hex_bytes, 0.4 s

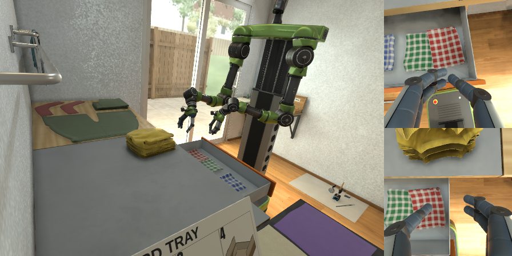R 6 486 1238, -28 94 -21, -65 -3 76, 59, tips 0 -39 146, 12 37 147, -12 38 147. L 194 502 1271, -36 89 -27, -44 9 89, 1, tips 0 8 146, 12 -10 147, -12 -10 147. Base. Camera 1382, 4 36 93, 99 -12 0

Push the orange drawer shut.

70A9B77AE7E18DB75086280080080080080080080080080063D7A482186792D9C0FFF8007597A78008847C28008897C2800800800
